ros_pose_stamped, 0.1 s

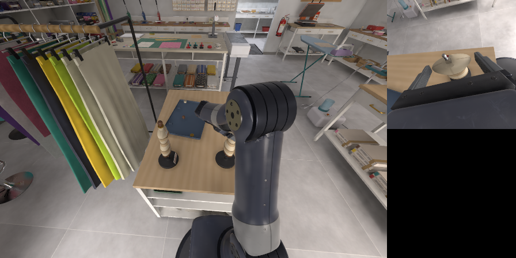R 527 4 1020, 18 -70 -69, -97 -25 0, 109. Base. Head 6 45. Camera 22 162 1534, 70 7 -71, 10 -100 0
pose: {position: {x: 0.5266, y: 0.0043, z: 1.0196}, orientation: {x: 0.728, y: -0.564, z: 0.309, w: 0.240}}
gripper: {position: 0.1086}
base: {forward: 0.0000, left: 0.0000, turn_left: 0.000}
head: {pan: 0.098, tilt: 0.794}

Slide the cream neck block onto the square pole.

pose: {position: {x: 0.5178, y: 0.0312, z: 1.0339}, orientation: {x: 0.730, y: -0.560, z: 0.310, w: 0.239}}
base: {forward: 0.0000, left: 0.0001, turn_left: 0.000}
